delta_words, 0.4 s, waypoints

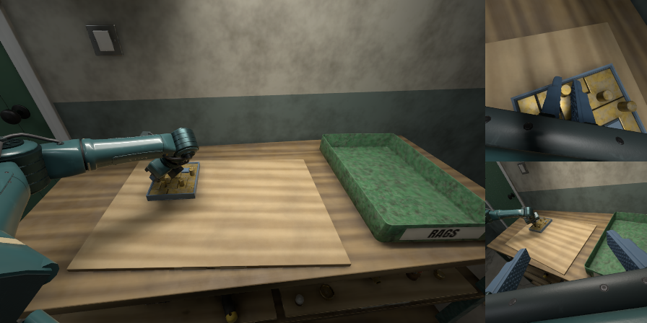R 450 57 173, -61 30 73, 77 4 63, 110. L -272 414 526, -61 73 31, 46 0 89, 14. Base. Head 23 35. Camera 468, 0 57 82, 100 0 0

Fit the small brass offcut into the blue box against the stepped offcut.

R right 0 L right 0 open 15 B500500500 E499500
